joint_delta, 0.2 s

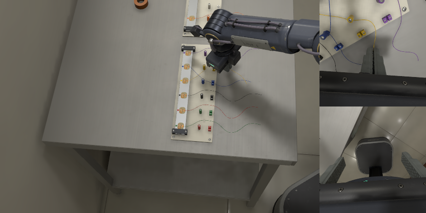R joints -41 32 -9 80 -12 80 36, 445 -12 1065, 0 0 -100, 0 -100 0, 110. L joints -23 57 -54 73 34 66 173, 572 246 878, -1 -14 -99, 35 -93 13, 1. Torso joints 483. Camera 98 609 1898, 41 -11 -90, -48 -87 -12

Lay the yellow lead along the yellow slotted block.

L495500500503500498503504
